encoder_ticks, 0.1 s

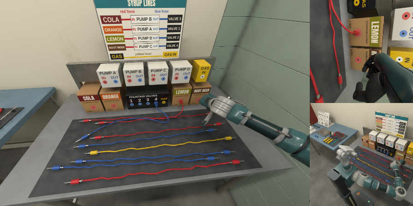R joints 51 72 -58 111 27 -60 9, 584 -381 112, 32 -63 -71, 90 44 1, 17, tips 17 24 106, 17 69 108, 6 44 74, -10 40 66, -21 39 60. Torso joints 597. Base. Head -6 41. Camera 135 -12 566, 75 -8 -66, -10 -99 0
2628,2866,1393,3312,2360,1370,2150,17,17,24,106,17,69,108,6,44,74,-10,40,66,-21,39,60,597,0,0,2048,1980,2514

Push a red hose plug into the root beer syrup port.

2638,2817,1398,3265,2317,1278,2198,17,17,24,106,17,69,108,6,43,74,-10,40,66,-21,39,60,597,0,0,2048,1981,2515
